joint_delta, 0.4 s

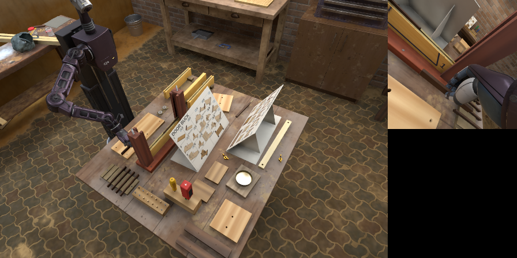R joints 70 67 -101 100 34 -40 66, 505 -319 109, 3 -4 -100, 100 -3 3, 3, tips 12 31 104, 20 46 106, 5 46 105, -8 33 50, -17 31 48. Torso joints 742. Base. Camera 1355 -767 1232, -40 50 -77, 83 55 -8

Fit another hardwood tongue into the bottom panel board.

R553393517537522371566497t502512495i498494497m499495497r500500499l501500500 T501 B500500500
